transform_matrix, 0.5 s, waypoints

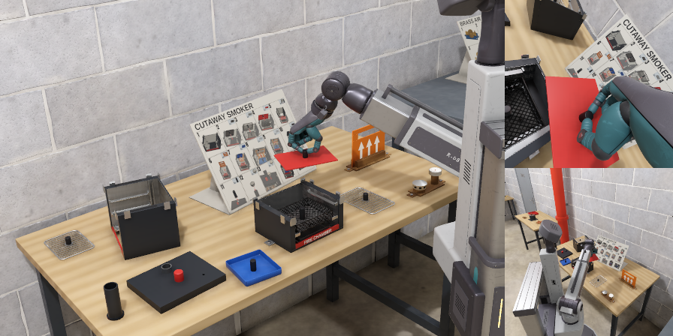R 297 550 191, -5 -11 -99, 50 86 -12, 0, tips 18 35 105, 19 59 104, 7 33 70, -8 29 64, -17 28 64. Base. Camera -1453 802 959, 91 -5 -41, -8 -100 -6
matrix: -0.867 0.497 -0.048 0.297 0.499 0.860 -0.106 0.550 -0.011 -0.116 -0.993 0.191; gripper: 0.000; thumb: 0.018 0.035 0.105; index: 0.019 0.059 0.104; middle: 0.007 0.033 0.070; ring: -0.008 0.029 0.064; little: -0.017 0.028 0.064
base: 0.000 0.000 0.000

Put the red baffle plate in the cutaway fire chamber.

matrix: -0.973 0.229 -0.021 0.181 0.230 0.965 -0.123 0.583 -0.008 -0.125 -0.992 0.144; thumb: 0.021 0.059 0.088; index: 0.025 0.036 0.086; ring: -0.008 0.029 0.063; little: -0.015 0.029 0.064
